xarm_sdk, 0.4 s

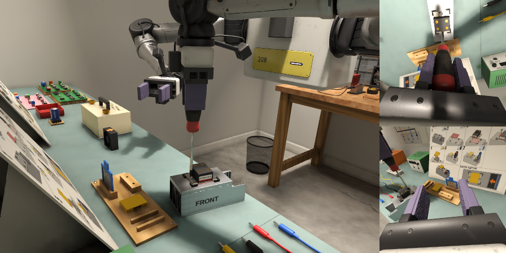R 462 -138 200, 82 57 -5, 57 -82 0, 52. L 507 107 238, 0 0 -100, 49 87 0, 29. Camera 826 508 368, -58 -74 -34, -80 60 3
right.set_servo_cartesian([462.0, -137.8, 199.8, -174.9, -87.0, 29.8])
right.set_gripper_position(468)
left.set_servo_cartesian([506.9, 106.6, 238.4, 179.8, -0.3, 150.7])
left.set_gripper_position(261)

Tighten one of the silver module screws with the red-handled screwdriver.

right.set_servo_cartesian([462.0, -137.8, 199.8, -174.8, -87.0, 29.8])
left.set_servo_cartesian([507.4, 106.8, 240.6, 179.7, -0.2, 184.8])
left.set_gripper_position(1)
